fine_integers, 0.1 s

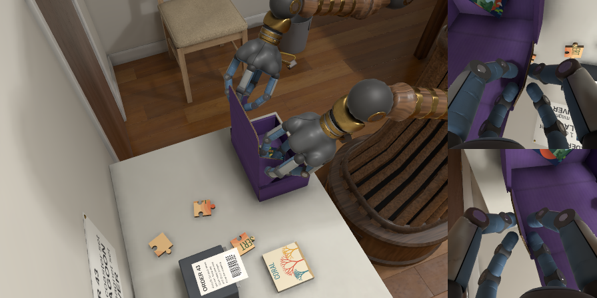R 695 -114 176, 55 25 -80, 53 63 56, 26, tips 0 -23 179, 22 0 179, 0 23 179, -22 0 179. L 696 114 175, 55 -26 -80, -52 64 -56, 26, tips 0 23 179, 23 0 179, 0 -22 179, -23 0 179. Base. Camera 935 551 902, -15 -58 -80, -94 34 -6
69467,-11420,17607,9966,24244,6404,2644,0,-2303,17901,2235,7,17872,-8,2301,17918,-2249,2,17868,69608,11401,17540,-9832,24358,-6475,2555,0,2283,17901,2267,-6,17917,-1,-2232,17903,-2290,-27,17891,0,0,0

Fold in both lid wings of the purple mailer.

69299,-10921,17616,10215,24041,6243,1753,0,-1803,17901,1735,7,17872,-9,1701,17918,-1749,2,17868,69408,11045,17543,-10084,24198,-6229,1724,0,1783,17901,1667,-6,17917,-1,-1732,17903,-1790,-27,17891,6,1,-3
